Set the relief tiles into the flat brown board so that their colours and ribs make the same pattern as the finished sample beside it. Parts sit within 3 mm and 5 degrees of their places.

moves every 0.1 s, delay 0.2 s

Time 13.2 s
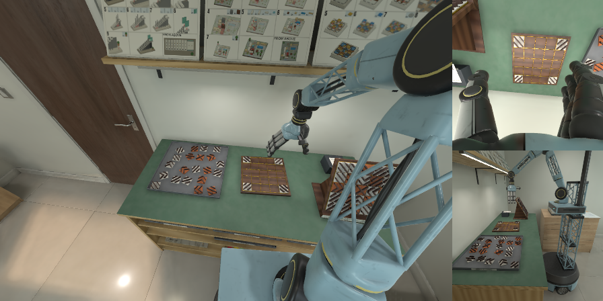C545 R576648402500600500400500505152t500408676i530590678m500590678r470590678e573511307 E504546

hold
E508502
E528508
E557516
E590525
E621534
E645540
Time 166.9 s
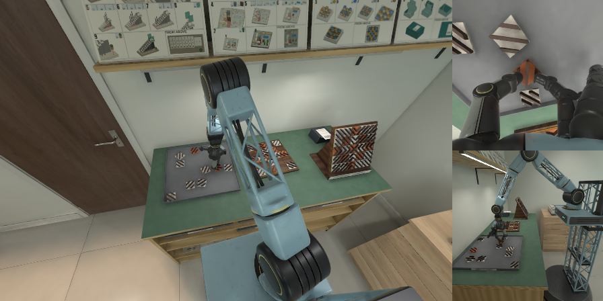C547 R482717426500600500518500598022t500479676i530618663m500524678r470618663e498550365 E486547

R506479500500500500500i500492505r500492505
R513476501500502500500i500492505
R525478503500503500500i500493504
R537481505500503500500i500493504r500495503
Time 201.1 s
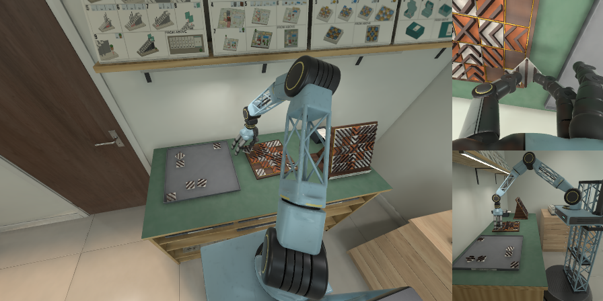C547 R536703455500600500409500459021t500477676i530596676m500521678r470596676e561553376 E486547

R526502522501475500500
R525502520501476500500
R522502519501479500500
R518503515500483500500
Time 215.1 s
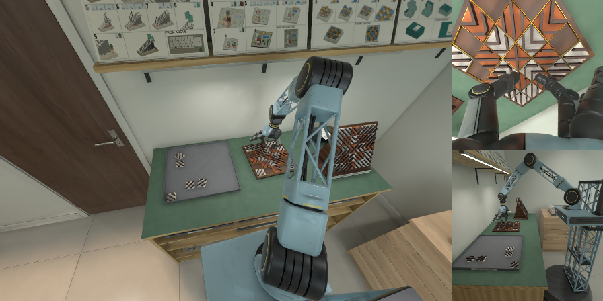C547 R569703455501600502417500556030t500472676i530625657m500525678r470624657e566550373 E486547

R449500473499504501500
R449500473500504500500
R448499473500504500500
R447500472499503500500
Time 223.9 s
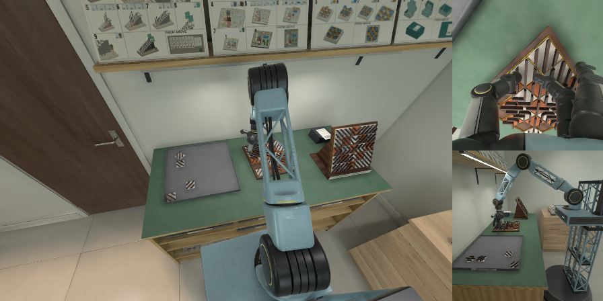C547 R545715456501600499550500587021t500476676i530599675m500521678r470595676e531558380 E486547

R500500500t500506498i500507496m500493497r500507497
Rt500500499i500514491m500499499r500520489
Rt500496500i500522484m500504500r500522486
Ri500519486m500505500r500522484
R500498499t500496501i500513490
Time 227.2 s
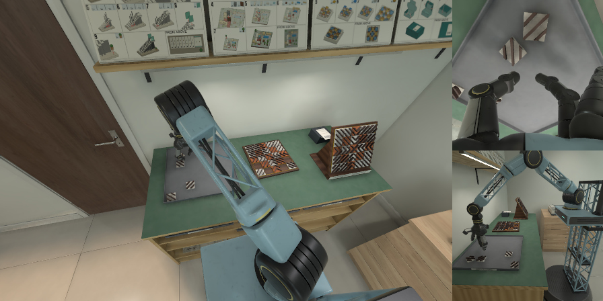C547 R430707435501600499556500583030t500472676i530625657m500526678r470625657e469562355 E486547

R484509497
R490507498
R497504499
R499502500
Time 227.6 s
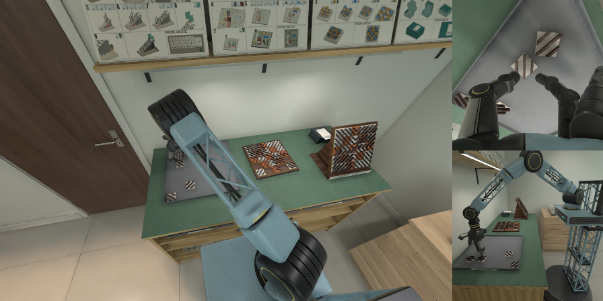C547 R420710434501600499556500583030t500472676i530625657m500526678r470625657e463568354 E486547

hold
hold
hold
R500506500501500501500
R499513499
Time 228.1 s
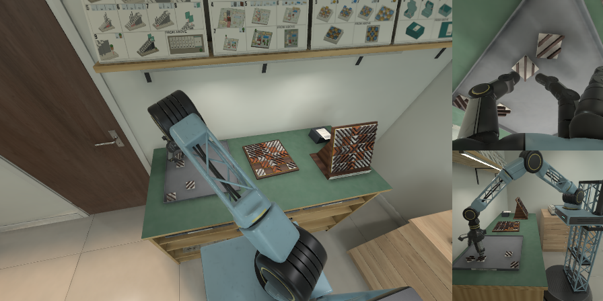C547 R419711434500600500556500583030t500472676i530625657m500526678r470625657e462569354 E486547

R499516499500499500500
R499513500500499500500
R500509500
R501505500
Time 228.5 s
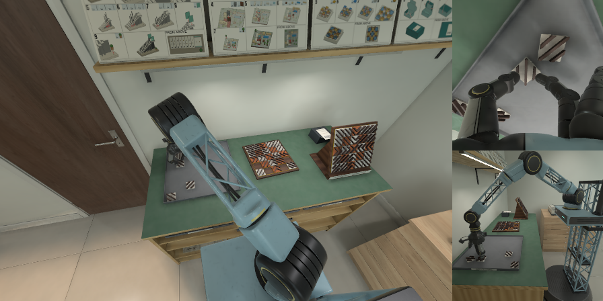C547 R419716433500600500556500583030t500472676i530625657m500526678r470625657e462571355 E486547

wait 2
Rt500501500m500499500
Rt500505500m500496500
hold
Rt500505500m500496500
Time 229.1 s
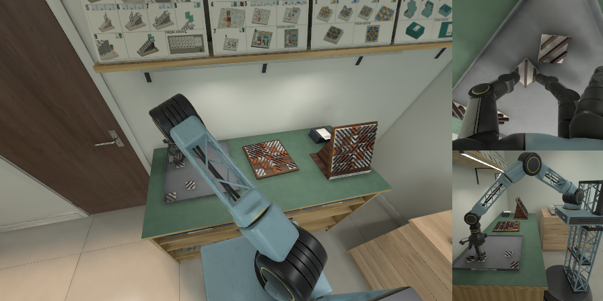C547 R419718433499600500556500583030t500473676i530625657m500526678r470625657e461573355 E486547

Rt500505500m500496500
Rt500499500m500496500
Rt500499500m500496500
Rt500503499m500497499r500499501
Rt500507498i500497503m500493497r500495505
Rt500510497i500492507m500489496r500493506
R500500500i500491507r500493506
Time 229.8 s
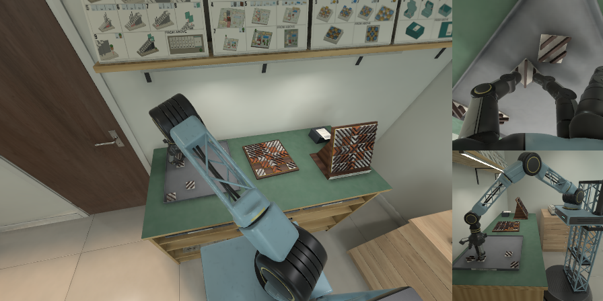C547 R419718433499600500556500583022t500476676i530625657m500520678r470624657e461573355 E486547

R500494500i500491507r500492506
R501486500i500492506r500492506
R506479500i500492505r500492506
R513476500i500492505r500492505
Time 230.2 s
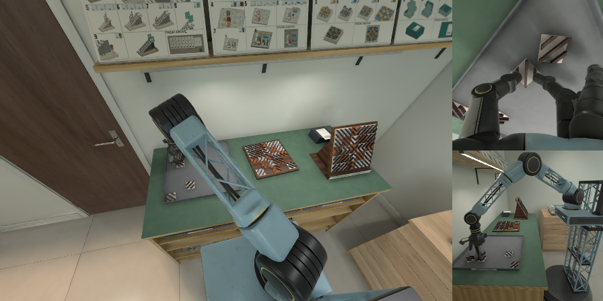C547 R419717433499600500556500583021t500477676i530615665m500521678r470617664e461572355 E486547

R525477501i500492505r500492505
R535480502i500492505r500494504
R547485502i500493504r500493504
R553490502500499500500i500496502r500496502
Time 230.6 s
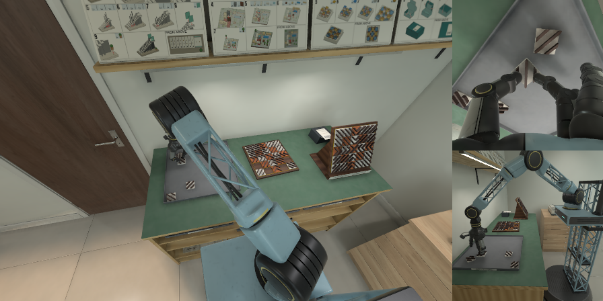C547 R424708433499600500556500583021t500477676i530606671m500521678r470606671e465564353 E486547

R556495503
R557498502i500498501r500498501
R557500502
R557500502499499499500
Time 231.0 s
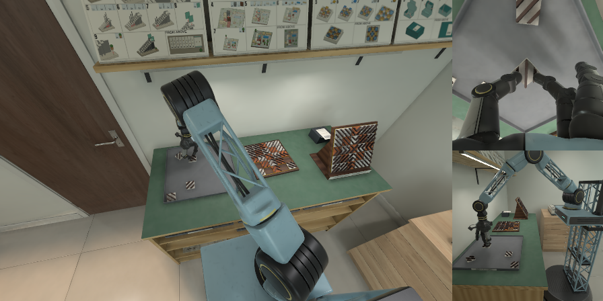C547 R444704435499600501555500584021t500477676i530600675m500521678r470601674e476555355 E486547

R557500502
R557500503
R557499503
R557500502
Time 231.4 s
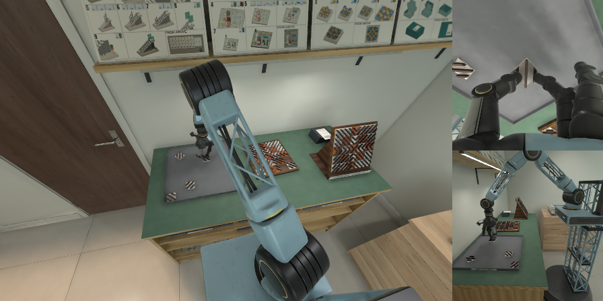C547 R467704436499600500554500584021t500477676i530598675m500521678r470599675e487549359 E486547

R556500502
R557500502500499500500
R557500503
R557500503
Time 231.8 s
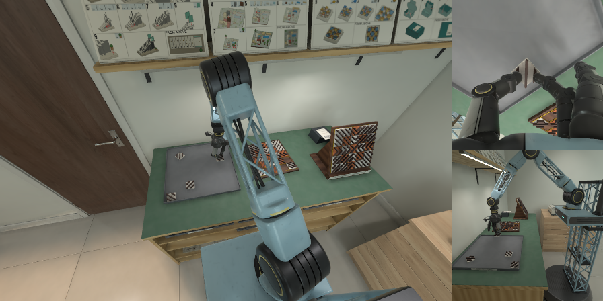C547 R490704437500600500554500584021t500477676i530598675m500521678r470599675e500546362 E486547

R556500502
R556499502
R557500502
R557500503500499499500
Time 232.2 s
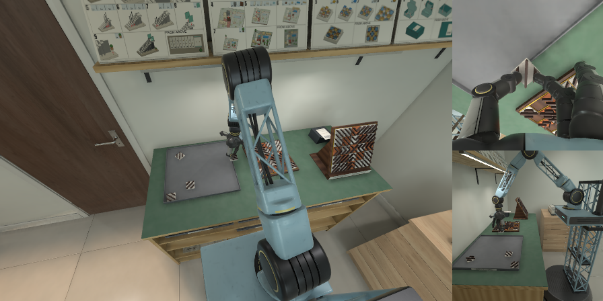C547 R513704438499600500553500585021t500477676i530598675m500521678r470599675e513543366 E486547

R557500502
R556500502
R557500502500500500500
R557500503
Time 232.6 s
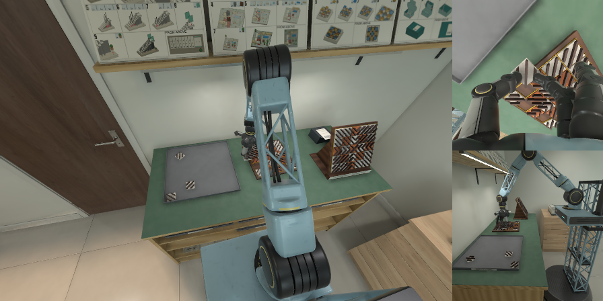C547 R536704440500600500552500585021t500477676i530598675m500521678r470599675e527543368 E486547

R557500503500499500500
R556500502
R556500502
R556499502
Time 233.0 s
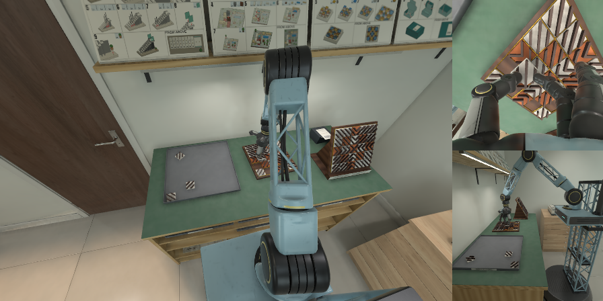C547 R560704441500600500552500586021t500477676i530598675m500521678r470599675e541544371 E486547

R557500502
R556501502
R551501502500499500500
R544501502
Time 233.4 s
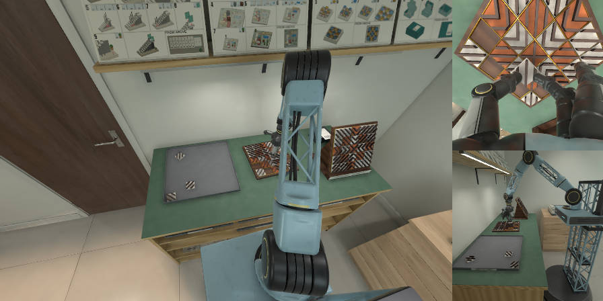C547 R583704442500600500551500586021t500477676i530598675m500521678r470599675e554546372 E486547

R534504501
R525507501
R516507501
R509506501
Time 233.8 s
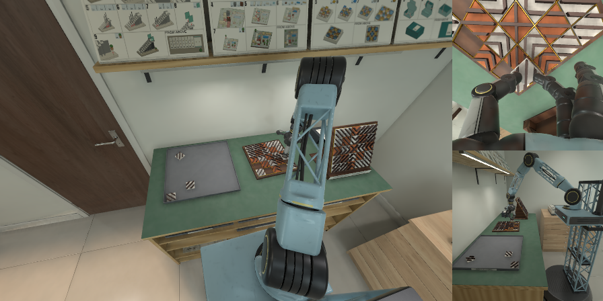C547 R601705443499600500551501586021t500477676i530598675m500521678r470599675e565550373 E486547

R504506500
R501506500
R500504500
R500502500
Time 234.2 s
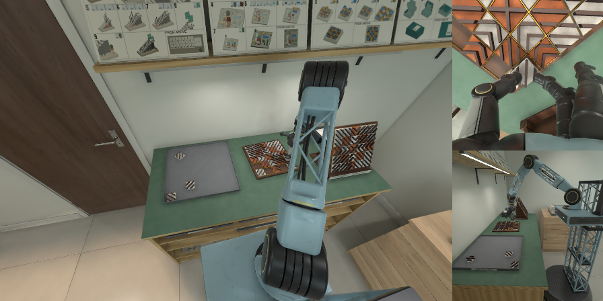C547 R606708443499600500551501586021t500477676i530598675m500521678r470599675e569553374 E486547

hold
hold
hold
R499504500500499499500
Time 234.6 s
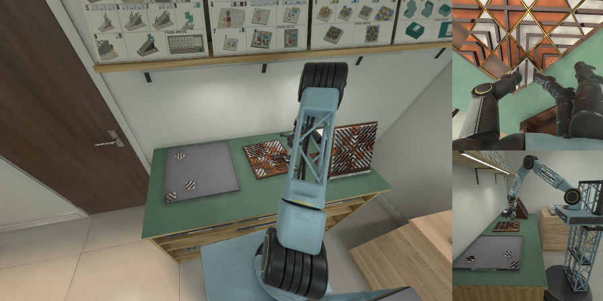C547 R606710443499600500551500586021t500477676i530598675m500521678r470599675e569554375 E486547

R498508501500498498500
R498510501
R499509501
R501508500500500499500
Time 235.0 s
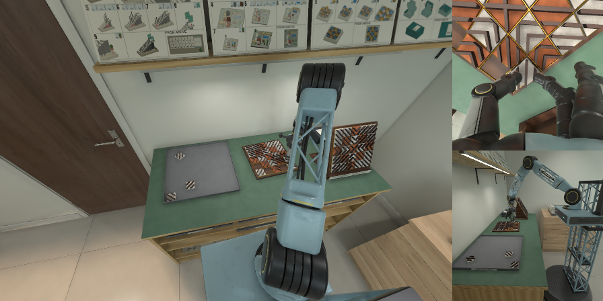C547 R605712444501600500549500587021t500477676i530598675m500521678r470599675e568555375 E486547

R500507500
R499504500
hold
R500501500
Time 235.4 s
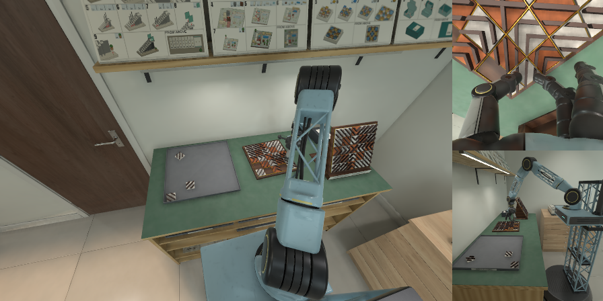C547 R606715444502600500549499587021t500477676i530598675m500521678r470599675e568557377 E486547

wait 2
Rt500507498i500502499m500490496r500502499
R500500500t500502499i500512493m500495498r500512493
Rt500497499i500516490m500502499r500516490
Rt500495500i500522484m500504500r500522484
Rt500495500i500517487m500505500r500516487
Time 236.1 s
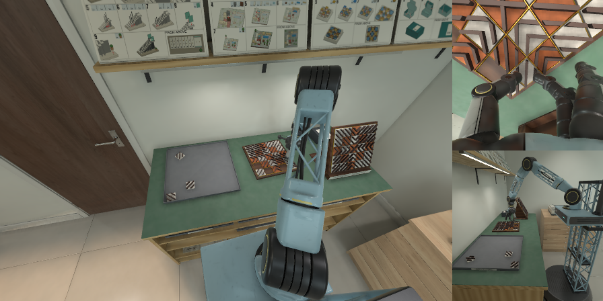C547 R606715444502600500549499587021t500477676i530601674m500521678r470602673e568557377 E486547

R500498500
R500493500m500501500
R499487500
R494480500500501500500
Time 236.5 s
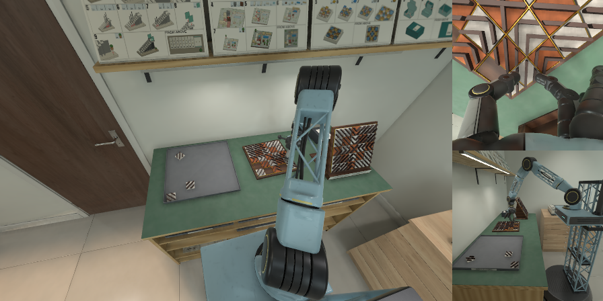C547 R606715444502600500549499587030t500472676i530623658m500526678r470623658e568557377 E486547

R487478500500502500500t500501500
R475480501500503500500
R464485501500505500500
R453491502499506500500
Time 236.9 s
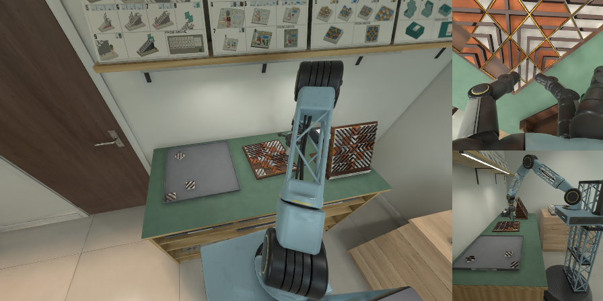C547 R603708444502600500550499586031t500472676i530624657m500526678r470624657e565552374 E486547

R446496503499507500500e461494501
R442500504500508501500e460497501
R442500503500508501500e461497500
R443500502500508500500e463497499
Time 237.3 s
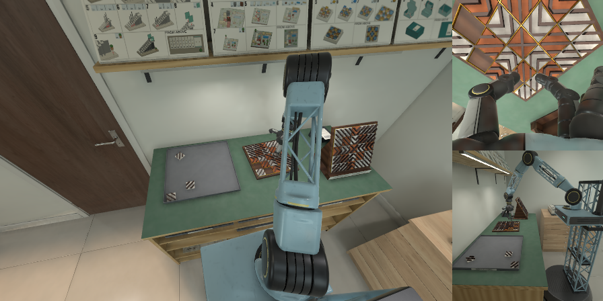C547 R586703445502600500557499582030t500473676i530624657m500526678r470624657e552548373 E486547

R443499503500507500500e463498499
R442500503499507500500e463500498
R442500503499508500500e464501497
R442500503500508501500e464501496
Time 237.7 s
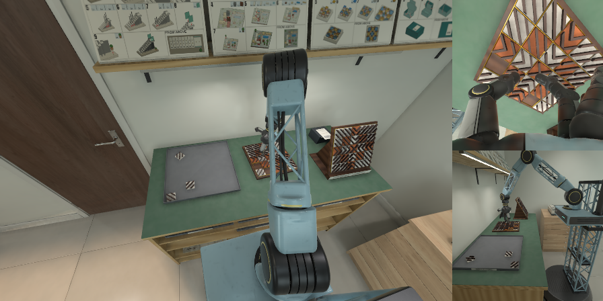C547 R562703445502600500566499575030t500473676i530624657m500526678r470624657e537546373 E486547

R443500503500507501500e464502496
R443499503500507500500
R442500503500508500500
R442500502500508500500
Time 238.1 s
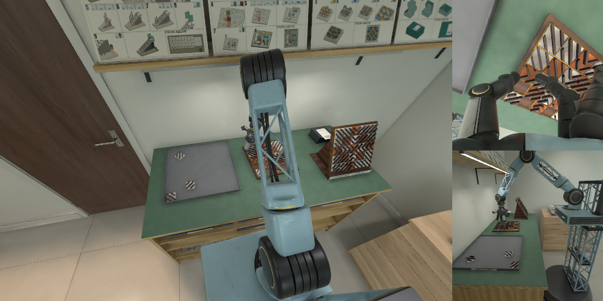C547 R539703446501600499574500567030t500473676i530624657m500526678r470624657e522547371 E486547

R443500503500507501500
R443499503500507501500
R443500503500508500500
R442500503500508500500
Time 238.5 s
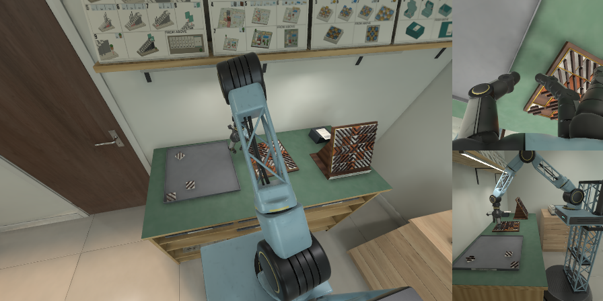C547 R515703447501600499581500559030t500473676i530624657m500526678r470624657e507549368 E486547

R442500503501508500500
R443500503501507501500
R443499503500507501500
R443499503500507500500
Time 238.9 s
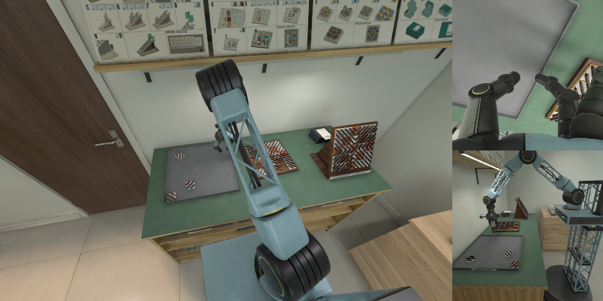C547 R492703448501600499587500549030t500473676i530624657m500526678r470624657e493553365 E486547

R442500503500508500500
R442500503500508501500
R443500503501508501500
R443500503501507500500
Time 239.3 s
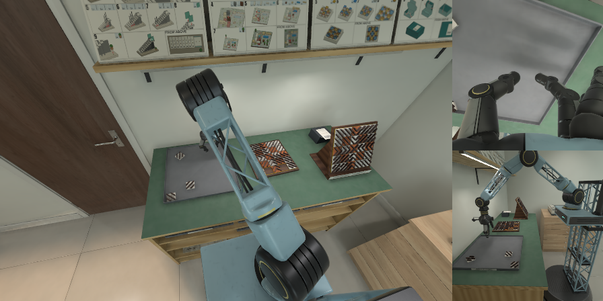C547 R468703449501600499592500539030t500473676i530624657m500526678r470624657e481558362 E486547

R442502502500507500500
R442507503500508501500
R445512503500508501500
R449511502501507501500
